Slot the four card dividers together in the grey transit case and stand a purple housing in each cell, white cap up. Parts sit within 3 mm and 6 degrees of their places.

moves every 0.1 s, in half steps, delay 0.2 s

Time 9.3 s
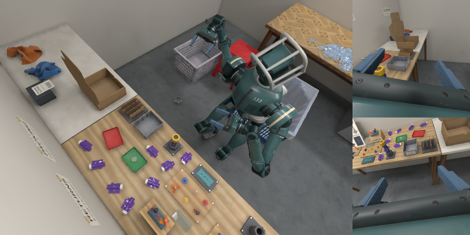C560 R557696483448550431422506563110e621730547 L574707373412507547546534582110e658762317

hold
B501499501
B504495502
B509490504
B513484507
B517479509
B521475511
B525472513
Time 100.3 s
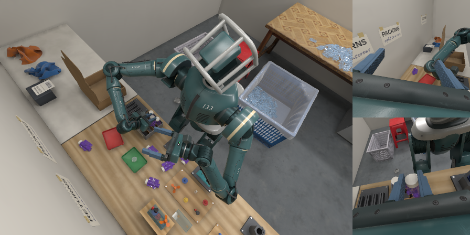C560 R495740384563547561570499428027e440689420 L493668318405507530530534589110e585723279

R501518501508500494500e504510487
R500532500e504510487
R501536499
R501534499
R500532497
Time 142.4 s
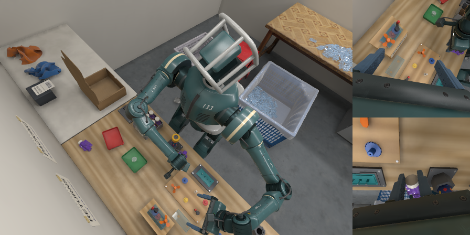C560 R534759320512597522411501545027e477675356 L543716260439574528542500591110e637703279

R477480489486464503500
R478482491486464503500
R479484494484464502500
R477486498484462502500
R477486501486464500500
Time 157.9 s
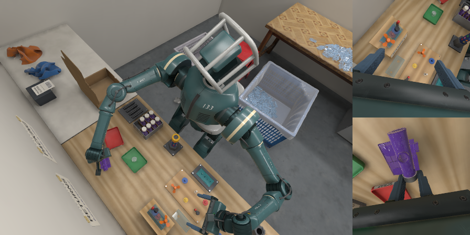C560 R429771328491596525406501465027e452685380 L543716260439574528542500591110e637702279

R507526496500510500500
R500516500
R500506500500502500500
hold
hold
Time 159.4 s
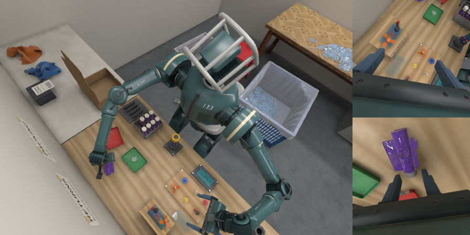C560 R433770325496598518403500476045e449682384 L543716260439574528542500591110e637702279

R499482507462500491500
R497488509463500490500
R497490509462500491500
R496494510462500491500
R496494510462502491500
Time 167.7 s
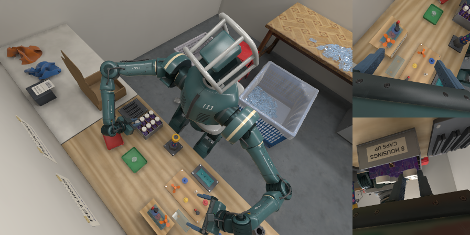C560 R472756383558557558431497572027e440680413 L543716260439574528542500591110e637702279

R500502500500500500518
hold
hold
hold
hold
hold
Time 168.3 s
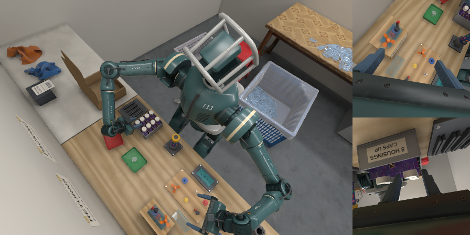C560 R472756383558557558431497572045e440680413 L543716260439574528542500591110e637702279

R496486496499500501500e500484497
R487464488497500506500
R484444485492500512500
R490436490485500519500
R497438497478500523536
R503448503477500528500
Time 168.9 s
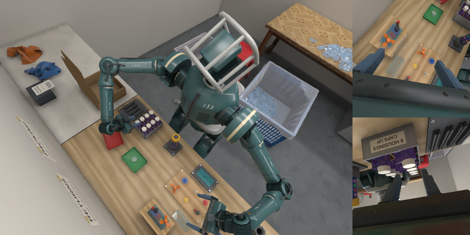C560 R470748381555563555431496572045e440675414 L543716260439574528542500591110e638702280

R504460504480500525500
R504470504484500518500
R503482503489500512500
hold
hold
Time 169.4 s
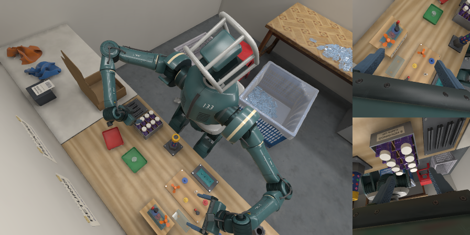C560 R470737381540581542432496573079e440664427 L543716260439574528542500591110e638702280

R500500500
hold
hold
hold
hold
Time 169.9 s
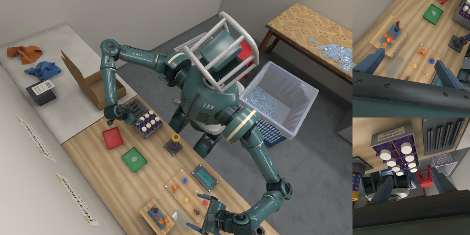C560 R471736381539582541432496573081e440663429 L543716260439574528542500591110e638702280

hold
hold
hold
hold
hold
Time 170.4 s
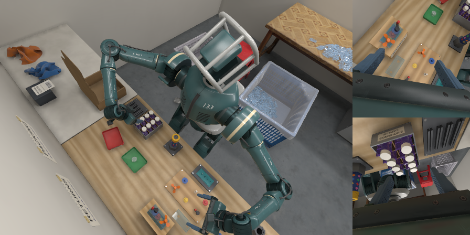C560 R471736381539582541432496573081e440663429 L543716260439574528542500591110e638702280

done
